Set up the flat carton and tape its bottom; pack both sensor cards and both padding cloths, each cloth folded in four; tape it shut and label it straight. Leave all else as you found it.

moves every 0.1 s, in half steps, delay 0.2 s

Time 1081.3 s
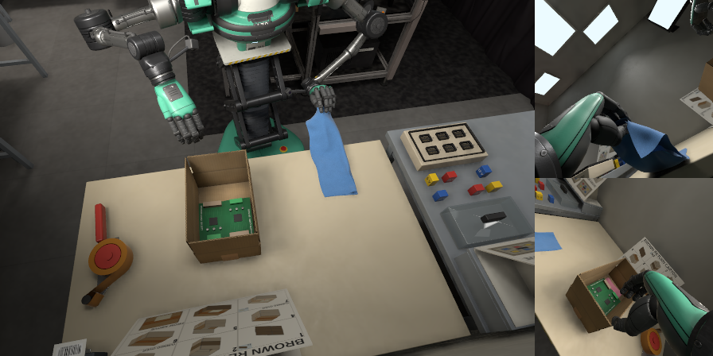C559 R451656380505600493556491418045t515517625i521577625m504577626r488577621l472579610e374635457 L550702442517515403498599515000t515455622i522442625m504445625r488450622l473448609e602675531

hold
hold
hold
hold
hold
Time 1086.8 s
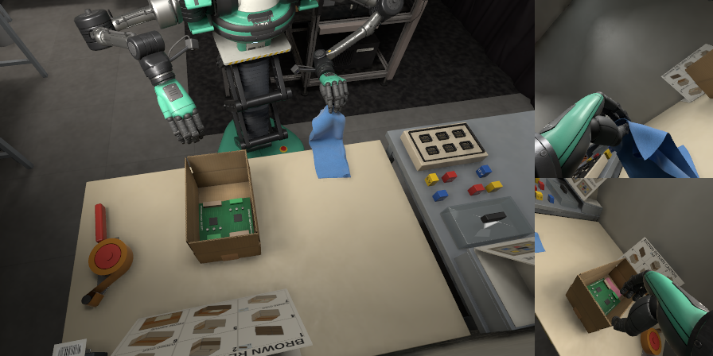C559 R451656380505600492556491418045t515517625i521577625m504577626r488577621l472579610e374635457 L553686427512557419492582557000t515454622i522442626m503445625r488450622l473448609e611658531

L507498474529502506500
L507500474527502505500
L507504474529502504500
L505504476531502503500
L507504477530500505500
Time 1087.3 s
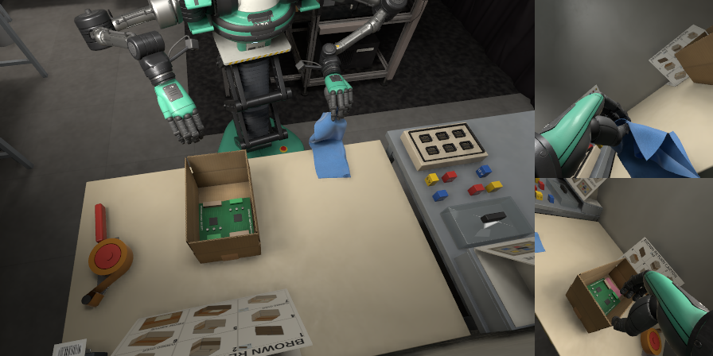C559 R451656380505600492556491418045t515517625i521577625m504577626r488577621l472579610e374635457 L555687420508577436490564576000t515454622i522442626m503445625r488450622l473448609e612654527

L507506477529500504500
L505508476529502504500
L505508476530502505500
L505508476530502505500
L507510474529502504500e493484457
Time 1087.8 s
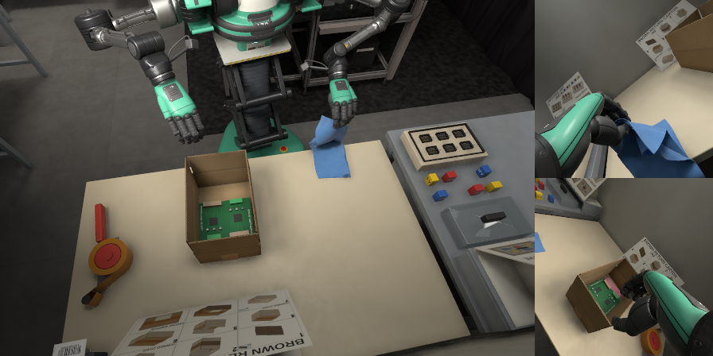C559 R451656380505600492556491418045t515517625i521577625m504577626r488577621l472579610e374635457 L556689415505591459490542590000t515454622i522442626m503445625r488450622l473448609e611652518

L507512474529502504500
L507514474529500504500
L505516473529502504500
L506518471530502502500
L506520471530502502500
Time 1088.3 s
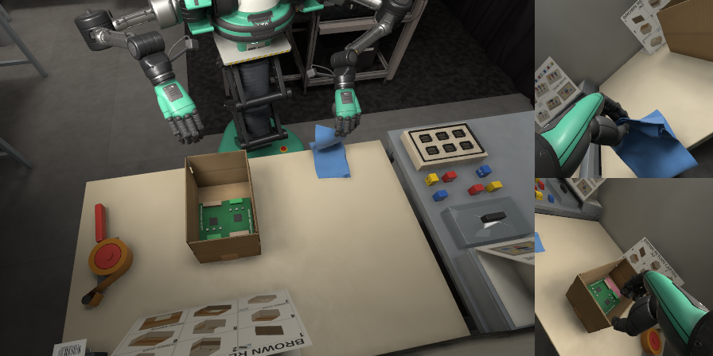C559 R451656380505600492556491418045t515517625i521577625m504577626r488577621l472579610e374635457 L557693409502599484490516598000t515454622i522442626m503445625r488450622l473448609e609649507

L508524473530502502500
L508526473527502502500
L508528473527502502500
L507530474527502502500
L505530476527500502500
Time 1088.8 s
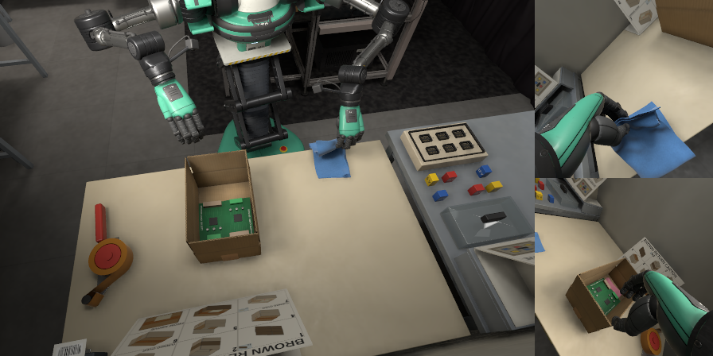C559 R451656380505600492556491418045t515517625i521577625m504577626r488577621l472579610e374635457 L559699402499599511492489599000t515454622i522442626m503445625r488450622l473448609e603648494

L504532477524500503500
L504532477523500501500
L506536478521500500500
L504536480520500501500
L506536484517500502500
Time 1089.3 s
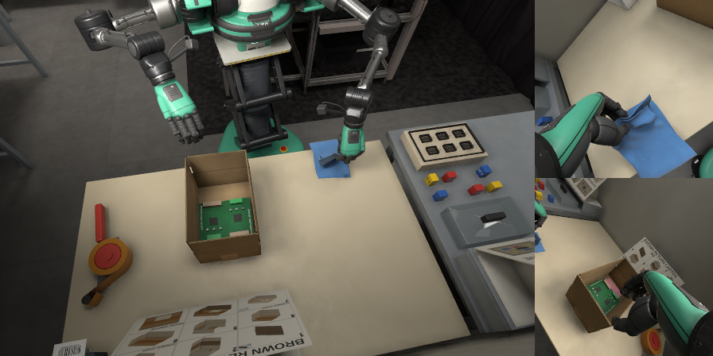C559 R451656380505600492556491418045t515517625i521577625m504577626r488577621l472579610e374635457 L560707397497594534494466594000t515454622i522442626m503445625r488450622l473448609e593650482

L505532485516500500500
L504524490511500499500
L501516493508500499500
L503508497
hold
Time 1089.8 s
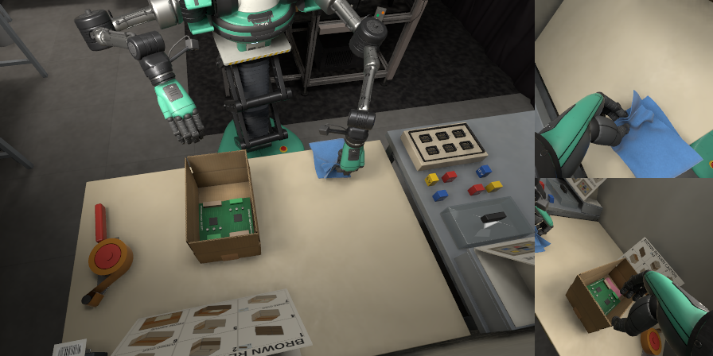C559 R451656380505600492556491418045t515517625i521577625m504577626r488577621l472579610e374635457 L561715393496587549494451587000t515454622i522442626m503445625r488450622l473448609e581652473

L500500500
hold
hold
L496502502
L495504503500502500500
L492506506503502500500
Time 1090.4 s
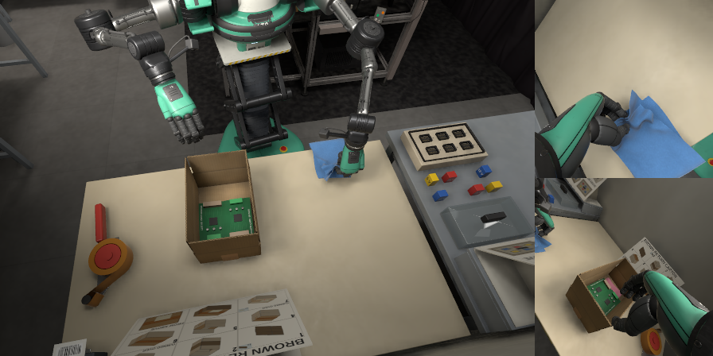C559 R451656380505600493556491418045t515517625i521577625m504577626r488577621l472579610e374635457 L561717392496587550494450586000t515454622i522442626m503445625r488450622l473448609e579652472

L489508506503504500500
L486510507503504500500
L489510506
L490508505503502500500
L493506505
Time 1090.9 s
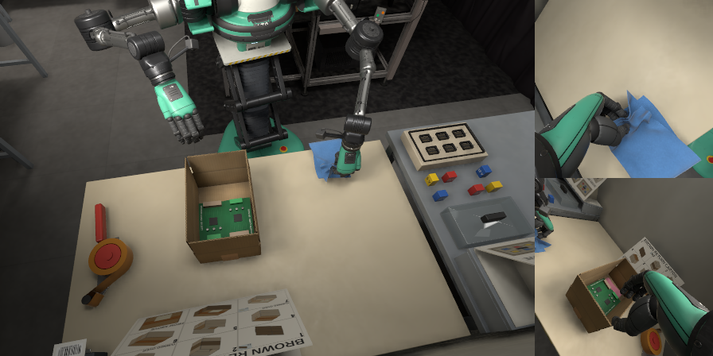C559 R451656380505600493556491418045t515517625i521577625m504577626r488577621l472579610e374635457 L559719394498586551496448586000t515454622i522442626m503445625r488450622l473448609e578653472

L493504505502502501500
L496502505
Le500494497
L500500500
hold
